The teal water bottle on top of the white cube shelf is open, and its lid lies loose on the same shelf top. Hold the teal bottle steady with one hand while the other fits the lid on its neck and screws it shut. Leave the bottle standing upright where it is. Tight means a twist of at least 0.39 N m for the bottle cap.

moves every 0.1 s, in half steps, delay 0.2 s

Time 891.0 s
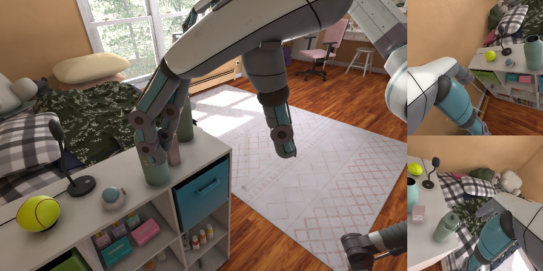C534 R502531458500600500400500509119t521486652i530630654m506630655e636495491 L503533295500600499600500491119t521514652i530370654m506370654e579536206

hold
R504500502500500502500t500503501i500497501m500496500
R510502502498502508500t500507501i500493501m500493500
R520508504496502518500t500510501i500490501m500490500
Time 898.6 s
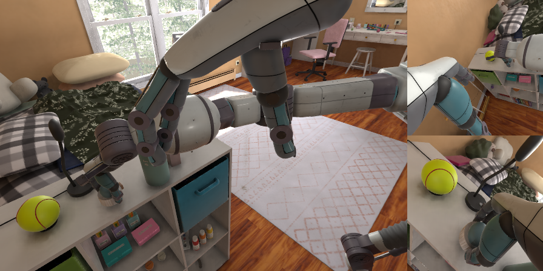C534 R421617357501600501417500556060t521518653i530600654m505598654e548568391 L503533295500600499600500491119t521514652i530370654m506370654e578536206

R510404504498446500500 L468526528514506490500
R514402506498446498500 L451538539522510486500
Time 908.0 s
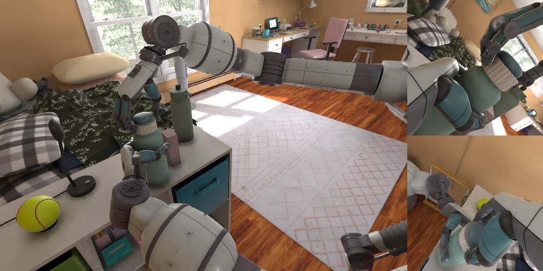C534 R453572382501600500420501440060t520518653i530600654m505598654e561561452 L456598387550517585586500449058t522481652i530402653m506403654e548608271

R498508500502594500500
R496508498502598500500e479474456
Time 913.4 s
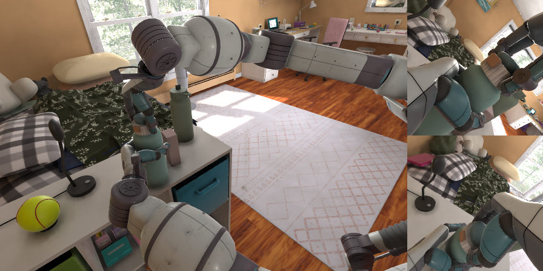C534 R452573382500600499437500578060t516516653i531597654m506597655e556539435 L456598388552517584585500448055t521479652i530402653m506406654e548608272

R500500500500496500500 L500500500500500500500
Rt514536493
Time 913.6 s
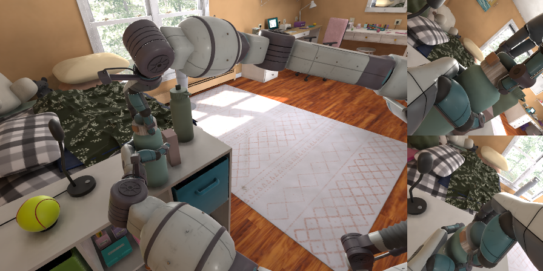C534 R452573382500600499450501586060t515516653i531596654m506597655e555539430 L457598388552517584585499447055t521479652i530402653m506406654e548608272

hold
R500500500 L500500500t503473496
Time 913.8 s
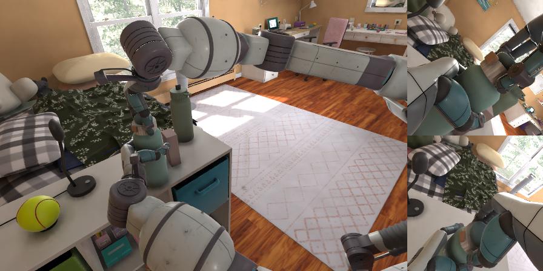C534 R452573382500600499450501586061t517516653i530597654m506597655e555539430 L457598388553517583584499446055t520479652i530402653m506406653e548607273

hold
Rt508529495i499483497m500492498
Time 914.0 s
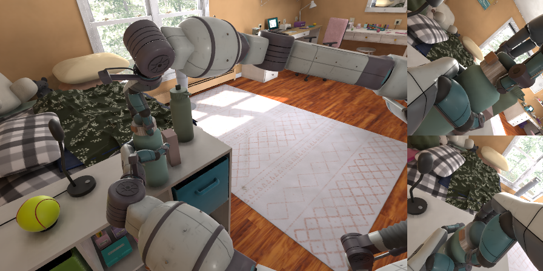C534 R452574382500600499447501585060t519516653i530597654m506597654e555539431 L457598388554517583584499446055t520479652i530403653m507406654e548607273

R500500502502500500500t503511499i500493499m500497499 L500500500
R500500500502498498500t500499500i500501500m500501500 Lt503478497i499515499m500510497
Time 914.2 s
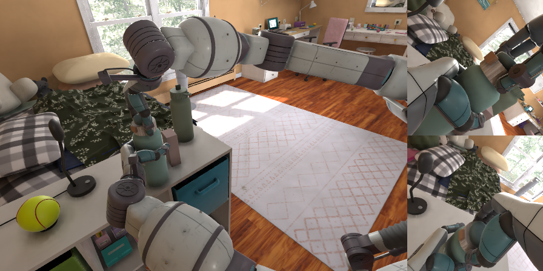C534 R452574382500600499447501585060t519516653i530597654m506597654e555539431 L457598388554517583584499446055t520479652i530403653m507406654e548607273

R500500500502496498500 Lt501492499i500506500m500504499
R500500498500494500500m500501500 Lt499500500i500499500m500499500
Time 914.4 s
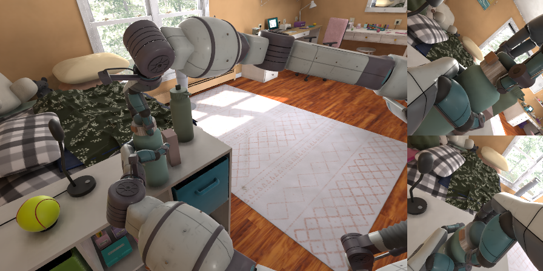C534 R452574382500600499447500585061t519516653i530597654m506597654e555539431 L457598388554517583584499446055t521479652i530403653m507406653e548607273

R500500500t501500500i500501500m500501500 Lt499500500
R500500502500496500500t500498500i500503500m500503500 Lt500499500m500499500
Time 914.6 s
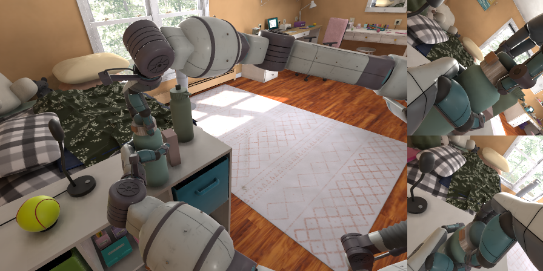C534 R452574382501600500445500584064t519514653i530599654m506598654e555539431 L457598388553517583584499446056t521480652i530402653m506406654e548607273

R500494500500494500500t500495500i500507500m500506500 Lt500499500i500501500m500499500
R500488500500494500500t501492500i500509500m500509500 L498498498t500501500i500499500m500498500
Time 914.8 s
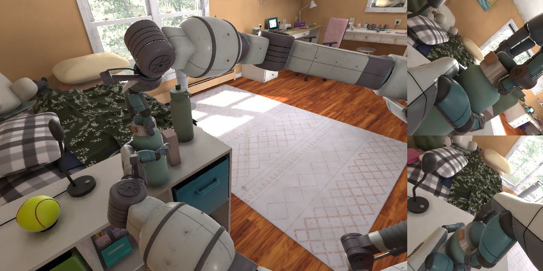C534 R452574382500600500444500583065t520513653i530599654m506598654e555539432 L457598388552517583585499447060t520482652i530400653m506404654e548608272

R500476500500492500500t501492500i500510500m500510500 Lt500506501i500495501m500491500
R502464498500488500500i500507500m500508500 Lt501511501i500490501m500486500
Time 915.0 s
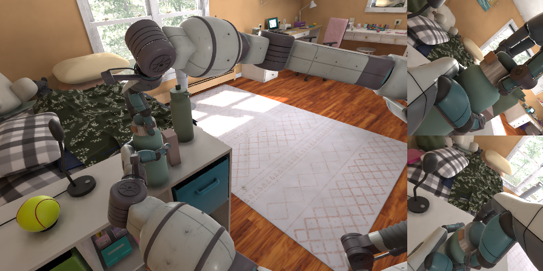C534 R452573382501600500442500581070t520511653i530602654m506601654e555539432 L457598388552517583585499447060t520482652i530400653m506404654e548608272

R508454498500484500500t501497500m500505500e512474514 L500500498t501516501i500486501m500486500
R514450500500482500500t501499500e514472520 L500500498t501514500i500488500m500489500
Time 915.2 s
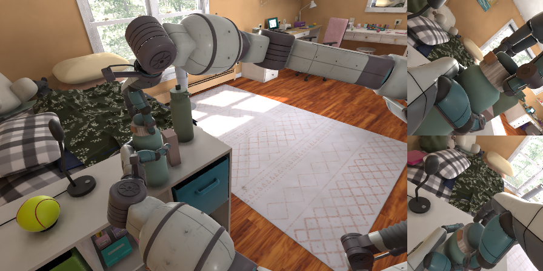C534 R452571382501600500440500580082t520506653i530608654m506607655e556538432 L456598387552517584585499447065t520484652i530398653m506401654e548607272

R528450502500482500500e518472530 L498500496t500511500i500490500m499490500
R540454503500484500500 L496498494t500509500i500491500m499490500
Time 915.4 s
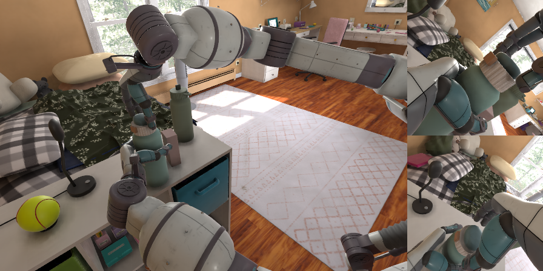C534 R452566382501600500435500576088t521504653i530612654m506611655e557535434 L456597387552517584585499447083t521493653i530390654m506391654e548607272

R552460505498486500500 L492498488t500509500i500491500m500489500
R560458503498486500500 L488494482t500510499m500489500
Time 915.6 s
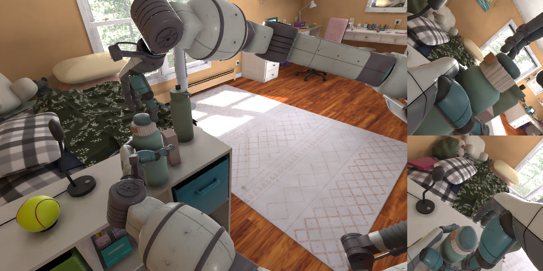C534 R455561382500600501430500572088t521503653i530612654m505612655e559532437 L456597387552517584585500447097t521501653i530382654m506385654e548607272

R564460503500484498500 L482494472i500495499
R564462503500484498500 L477492462
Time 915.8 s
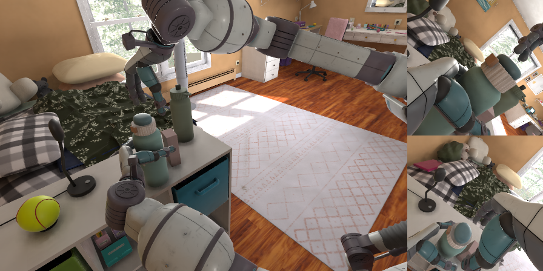C534 R460556382500600500427500568088t521503653i530612654m505612655e561531442 L455597386552517584585499447110t521507653i530376654m506378654e548607272

R558466503500488498500e527482540 L471492452
R550470503498490498500e529470534 L465490447
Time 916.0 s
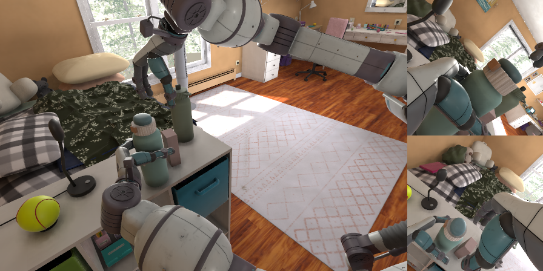C534 R467552383500600501423499563088t521503653i530612654m505612655e564530447 L454596383552517584585500447119t521513652i530373654m506371654e547606272

R536476503498492498500e526468524 L463486443
R522486502500494498500e520472514 L463488441
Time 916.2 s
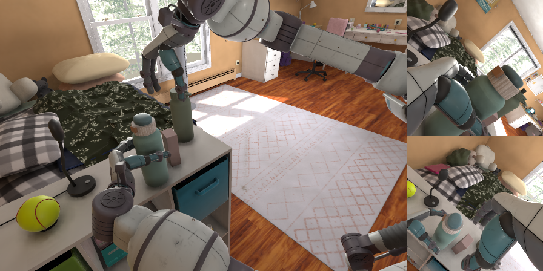C534 R475547383499600501419499559088t521503653i530612654m505612655e568526453 L450595376552517584585499447119t521514652i530371654m506370654e546603272

R510494500 L465490445
L471492454
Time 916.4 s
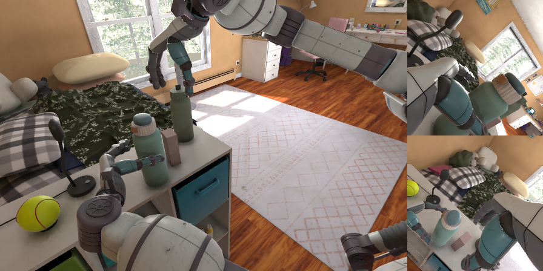C534 R478545383500600500417500556088t521503653i530612654m505612655e570523455 L446594370552517584585500447119t521514652i530371654m506370654e545599272

L478494468
L486496480
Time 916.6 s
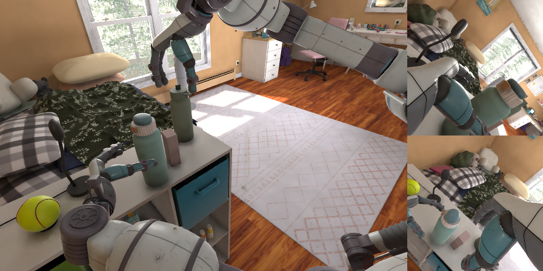C534 R479545383500600501417499556088t521503653i530612654m505612655e571522455 L442593364552517584585499447119t521514652i530371654m506370654e544596274

L494498492
hold
